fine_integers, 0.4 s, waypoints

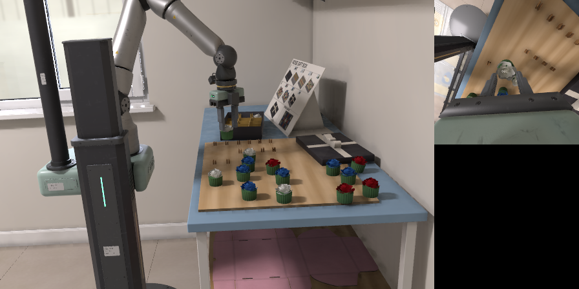R 65 -372 128, 0 0 -100, 59 -81 0, 42. Camera -1297 -344 475, 96 1 -29, -1 -100 -6
6455,-37176,12817,-29873,-9656,71,4225

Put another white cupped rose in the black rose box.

21647,-38468,12570,-29884,-9681,-22,4059
